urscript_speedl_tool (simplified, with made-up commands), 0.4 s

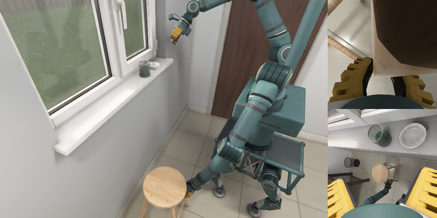R 46 267 1027, -56 76 -32, 8 44 90, 87. L 126 1103 630, -52 85 6, -3 -9 100, 32. Camera 1336, 0 58 82, 100 0 0

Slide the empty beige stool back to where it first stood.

right: speedl(in_tool([0.000, 0.000, 0.000, 0.00, 0.00, 0.00]), a=5)
right: rq_move(0)
left: speedl(in_tool([-0.048, 0.014, -0.038, 0.13, -0.06, -0.13]), a=5)
left: rq_move(167)
